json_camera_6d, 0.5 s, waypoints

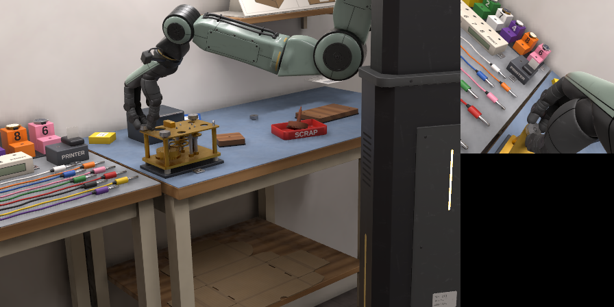R -196 -72 1651, 4 96 29, -73 -17 66, 13, tips 19 41 148, 31 73 149, 7 72 150, -13 52 67. Base. Camera 510, -4 -96 -29
{"arm": {"position": [-0.196, -0.072, 1.651], "rotation": [-0.683, 0.236, -0.691, -0.730, -0.168, 0.663], "gripper": 0.013, "thumb": [0.019, 0.041, 0.148], "index": [0.031, 0.073, 0.149], "middle": [0.007, 0.072, 0.150], "ring": [-0.013, 0.052, 0.067]}, "base": [0.000, 0.000, 0.000]}

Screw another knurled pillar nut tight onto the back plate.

{"arm": {"position": [-0.196, -0.073, 1.652], "rotation": [-0.725, 0.224, -0.651, -0.687, -0.182, 0.703], "gripper": 0.000, "thumb": [0.022, 0.062, 0.140], "index": [0.029, 0.064, 0.146], "middle": [0.007, 0.061, 0.145], "ring": [-0.013, 0.052, 0.067]}, "base": [0.000, 0.000, 0.000]}
